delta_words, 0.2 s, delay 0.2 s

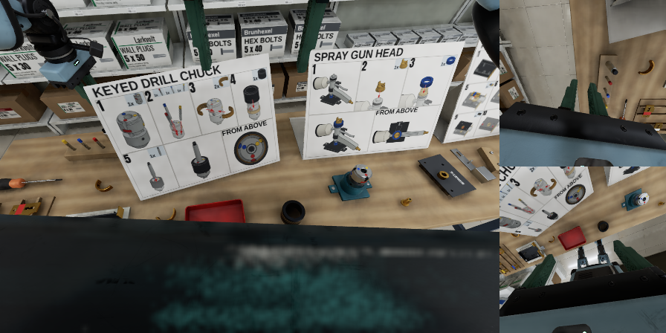R 5 137 254, 0 100 0, 100 0 -4, 110. L -435 372 483, -1 100 6, -14 5 -99, 21. Base. Camera 530, 0 83 56, 100 0 0

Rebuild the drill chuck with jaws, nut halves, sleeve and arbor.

R left 1 up 1 near 1 tipaway 0 L left 24 down 22 near 70 tipnear 1 cw 1
